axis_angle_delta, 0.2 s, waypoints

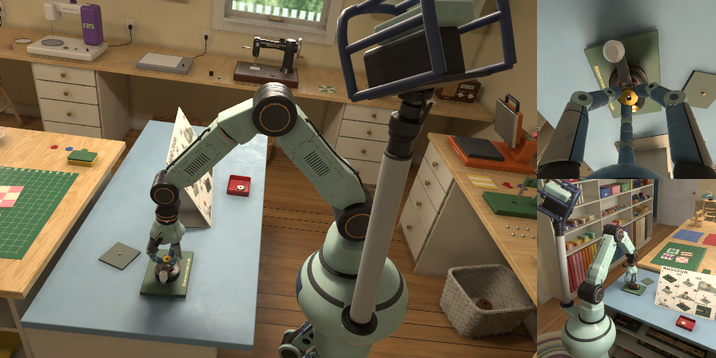R 472 142 83, -1 1 -100, 89 -46 -1, 22, tips 0 -16 146, 19 11 146, -16 10 146. Base. Camera 76 924 958, 15 -82 -55, -96 -25 12

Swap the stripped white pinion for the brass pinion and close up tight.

position: 0.1 0.2 -0.1; rotation: -0.01 -0.01 -1.00 28.7; gripper: 0.7; thumb: 0.0 1.0 -0.5; index: -1.7 -0.7 -0.8; middle: 1.6 -1.0 -0.9
base: 0.0 0.0 0.0
